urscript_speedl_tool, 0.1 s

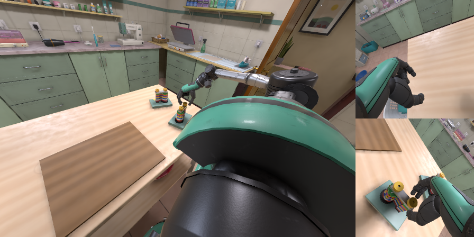R 90 372 606, 0 100 0, -99 0 16, 37, tips 14 21 124, 24 73 125, 6 72 125, -10 42 59, -22 40 54. L -575 294 -112, 12 97 22, 87 0 -49, 31, tips 15 -15 124, 15 -79 125, 6 -44 74, -10 -40 66, -21 -39 60. Base. Head -61 36. Camera 1294, 8 63 77, 99 -12 0

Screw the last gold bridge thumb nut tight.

speedl(in_tool([0.000, 0.000, 0.000, 0.00, 0.00, 0.00]), a=5) # right
rq_move(157) # right
set_thumb([0.000, 0.000, 0.000]) # right
set_index([0.000, 0.000, 0.000]) # right
set_middle([0.000, 0.000, 0.000]) # right
set_ring([0.000, 0.000, 0.000]) # right
set_little([0.000, 0.000, 0.000]) # right
speedl(in_tool([0.000, 0.000, 0.000, 0.00, 0.00, 0.00]), a=5) # left
rq_move(172) # left
set_thumb([0.000, 0.000, 0.000]) # left
set_index([0.000, 0.000, 0.000]) # left
set_middle([0.000, 0.000, 0.000]) # left
set_ring([0.000, 0.000, 0.000]) # left
set_little([0.000, 0.000, 0.000]) # left
set_base([0.000, 0.000, 0.00])
set_head([0.00, 0.00])
